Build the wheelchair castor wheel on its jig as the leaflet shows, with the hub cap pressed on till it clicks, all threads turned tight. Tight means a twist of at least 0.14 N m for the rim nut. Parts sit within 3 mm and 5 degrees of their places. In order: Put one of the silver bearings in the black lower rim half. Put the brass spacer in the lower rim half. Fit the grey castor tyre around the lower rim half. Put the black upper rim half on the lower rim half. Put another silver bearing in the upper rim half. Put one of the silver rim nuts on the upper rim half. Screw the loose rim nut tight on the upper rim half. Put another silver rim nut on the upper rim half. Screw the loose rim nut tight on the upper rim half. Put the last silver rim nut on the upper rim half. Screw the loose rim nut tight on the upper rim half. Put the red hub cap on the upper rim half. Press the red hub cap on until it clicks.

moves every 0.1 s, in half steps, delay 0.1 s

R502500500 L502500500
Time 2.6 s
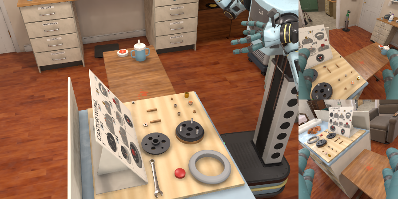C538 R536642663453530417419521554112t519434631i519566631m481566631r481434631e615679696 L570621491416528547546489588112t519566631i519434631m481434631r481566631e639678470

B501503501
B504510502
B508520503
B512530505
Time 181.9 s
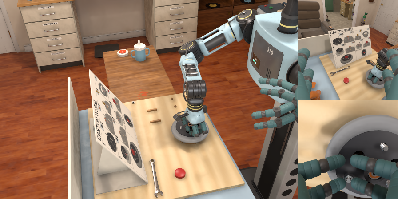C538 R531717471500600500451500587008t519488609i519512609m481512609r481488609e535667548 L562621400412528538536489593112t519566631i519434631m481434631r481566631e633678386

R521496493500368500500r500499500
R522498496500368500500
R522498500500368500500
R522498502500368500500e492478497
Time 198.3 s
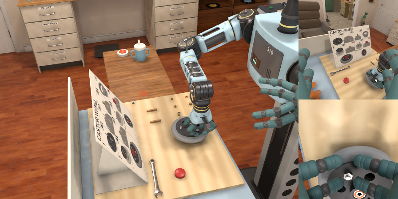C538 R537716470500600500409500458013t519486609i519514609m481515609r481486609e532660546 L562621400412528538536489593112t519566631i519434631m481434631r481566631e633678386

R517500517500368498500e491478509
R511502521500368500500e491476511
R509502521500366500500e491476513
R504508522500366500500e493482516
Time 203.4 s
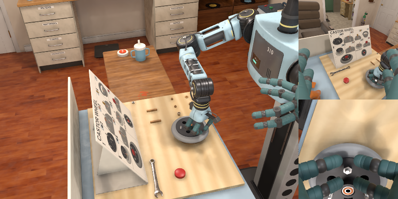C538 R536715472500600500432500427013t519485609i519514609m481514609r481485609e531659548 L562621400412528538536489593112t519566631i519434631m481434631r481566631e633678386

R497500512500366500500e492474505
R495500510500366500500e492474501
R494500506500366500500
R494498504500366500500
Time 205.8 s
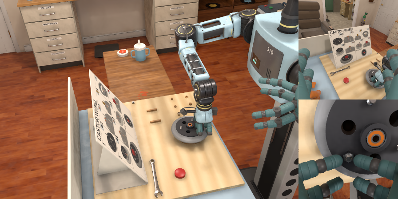C538 R540718474500600500497500600013t519485609i519514609m481514609r481485609e528647548 L562621400412528538536489593112t519566631i519434631m481434631r481566631e633678386

hold
Rt500505500i500495500m500495500r500505500
hold
Rt500505500i500495500m500495500r500505500
Rt500505500i500499500m500495500r500505500
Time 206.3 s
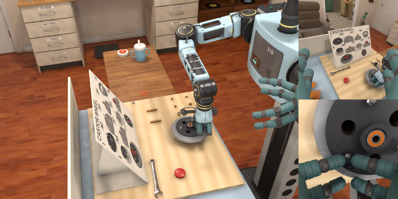C538 R539718474500600500497500600005t519490609i519511609m481511609r481489609e528647548 L562621400412528538536489593112t519566631i519434631m481434631r481566631e633678386

Rt500500499i500501500m500495500r500505500
Rt500501499i500499499m500499499r500501499
Rt500506495i500489493m500492493r500508493
Rt500513490i500481484m500483483r500517483
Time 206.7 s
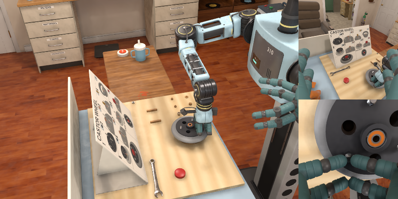C538 R539718474500600500497500600003t519491609i519511609m481507609r481493609e528647548 L562621400412528538536489593112t519566631i519434631m481434631r481566631e633678386

R502500502500506500500t500517484i500477475m500480477r500521477
R500500496500540500500i500477476m500481480r500519480
R499500490500576500500e503506486
R495500486500606500500e503506486
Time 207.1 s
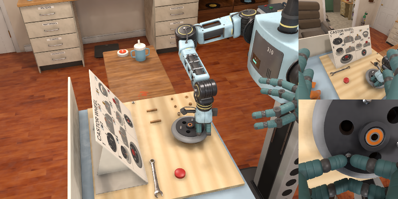C538 R539718473500600500510500600003t519491609i519510609m481504606r481495607e528648548 L562621400412528538536489593112t519566631i519434631m481434631r481566631e633678386

R493500485498616500500
R491500487498616502500
R489500489500610502500
R487500491500606500500
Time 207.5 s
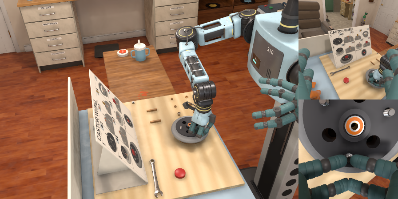C538 R538718471500600500569500572003t519491609i519510609m481504606r481495607e529649546 L562621400412528538536489593112t519566631i519434631m481434631r481566631e633678386

R488500493500598500500
R492500497498570500500
R496500500
hold
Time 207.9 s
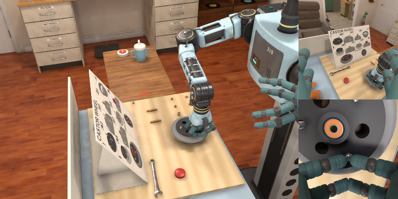C538 R536718469500600500596500527003t519491609i519510609m481504606r481495607e530652545 L562621400412528538536489593112t519566631i519434631m481434631r481566631e633678386

hold
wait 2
Rt500509493i500486489m500490491r500511491
Rt500499500i500499500m500501500r500501500
Rt500498500i500502500m500502500r500498500
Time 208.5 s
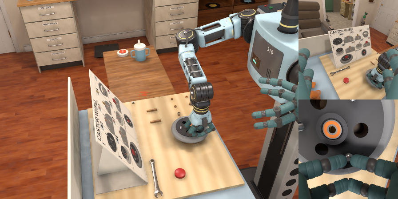C538 R536718469500600500596500527003t519491609i519510609m481505606r481495607e530652545 L562621400412528538536489593112t519566631i519434631m481434631r481566631e633678386

Rt500495500i500505500m500503500r500496500
Rt500494500i500507500m500506500r500493500
Rt500496500i500505500m500506501r500493501
Ri500501500m500506501
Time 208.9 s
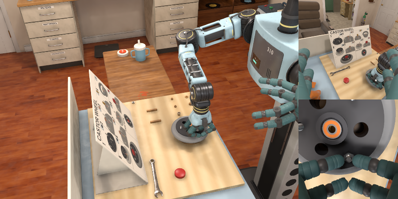C538 R536718469500600500597500526013t519486609i519515609m481510607r481490608e530652545 L562621400412528538536489593112t519566631i519434631m481434631r481566631e633678386

Rr500497501
Rm500502501r500498501
hold
hold
R502486502t500496500i500504500m500505500r500495500
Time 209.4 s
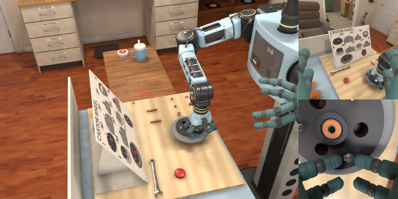C538 R536718469500600500597500526014t519485609i519515609m481515609r481485609e530652545 L562621400412528538536489593112t519566631i519434631m481434631r481566631e633678386

R502472504
R495462520500494500500m500504500
R485462541500486500500e490470535
R469472574500478500500e489472569
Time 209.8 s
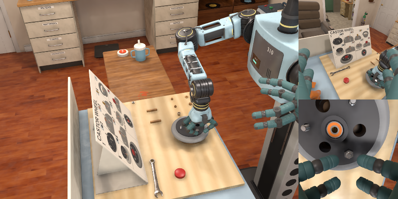C538 R535714471500600500596500528022t519481609i519519609m481519609r481481609e529650546 L562621400412528538536489592112t519566631i519434631m481434631r481566631e633678386

R457484601500472500500
R449494621502470500500
R447500629502468500500
R447500631502468500500
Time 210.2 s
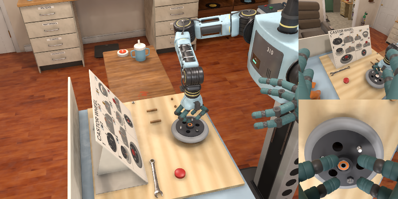C538 R528711488500600500590501543022t519481609i519519609m481519609r481481609e528646561 L562621400412528538536489592112t519566631i519434631m481434631r481566631e633678386

R447502629500468500500
R449508623502468500500
R454518611502470500500
R471536576502476500500
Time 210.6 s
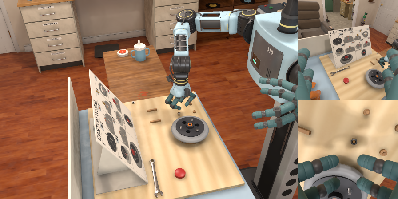C538 R518712512500600500579501561022t519481609i519519609m481519609r481481609e534645585 L562621400412527538536489592112t519566631i519434631m481434631r481566631e633678386

R485548539500484500500e511508519
R497540514e502510500
Re498502496
hold
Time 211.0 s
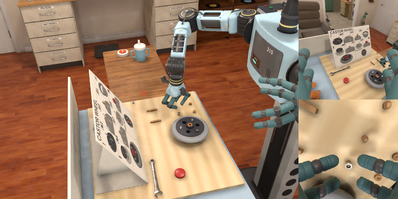C538 R516719516500600500575500567022t519481609i519519609m481519609r481481609e536646588 L562621400412528538536489593112t519566631i519434631m481434631r481566631e633678386

hold
hold
hold
R502520500502500500500
R502540500
